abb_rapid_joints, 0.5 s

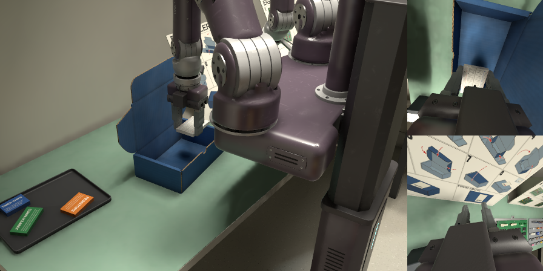R joints 39 15 42 133 0 -48 -55, 311 -392 162, 48 -39 -79, 13 -85 50, 30. L joints -34 44 2 131 -2 4 128, 306 21 111, -1 1 -100, 100 3 -1, 54. Torso joints 777. Base. Camera -266 844 701, 46 -72 -52, -84 -54 0
T_ROB_R: MoveAbsJ [38.9,15.3,41.6,132.5,0.2,-47.7,-54.6], vmax, fine, tool0;
T_ROB_R: g_MoveTo 30.1;
T_ROB_L: MoveAbsJ [-34.4,43.6,1.5,131.2,-1.7,4.1,128.1], vmax, fine, tool0;
T_ROB_L: g_MoveTo 54.4;
Set_torso [777.2];
Set_base [0.0,0.0,0.0];

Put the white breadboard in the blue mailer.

T_ROB_R: MoveAbsJ [39.0,15.3,41.6,132.5,0.1,-47.6,-54.6], vmax, fine, tool0;
T_ROB_L: MoveAbsJ [-34.2,51.5,4.5,126.4,-1.2,-2.5,127.3], vmax, fine, tool0;
T_ROB_L: g_MoveTo 51.7;
Set_base [0.1,0.0,0.0];
